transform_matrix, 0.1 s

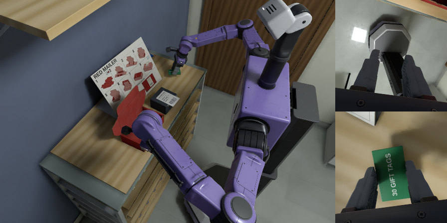R 518 -401 929, 28 12 -95, 37 -93 0, 44. L 397 300 1153, -1 -26 -97, -7 -96 26, 36. Base. Camera 226 737 1927, 18 -61 -77, -95 -30 2
right matrix: 0.884 0.374 0.281 0.518 0.356 -0.927 0.116 -0.401 0.304 -0.003 -0.953 0.929; gripper: 0.044
left matrix: 0.998 -0.066 -0.014 0.397 -0.067 -0.964 -0.256 0.300 0.003 0.257 -0.967 1.153; gripper: 0.036
base: 0.000 0.000 0.000

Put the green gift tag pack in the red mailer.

right matrix: 0.906 0.309 0.288 0.519 0.293 -0.951 0.096 -0.343 0.304 -0.003 -0.953 0.966; gripper: 0.039
left matrix: 0.998 -0.066 -0.014 0.396 -0.067 -0.964 -0.257 0.301 0.003 0.257 -0.966 1.153
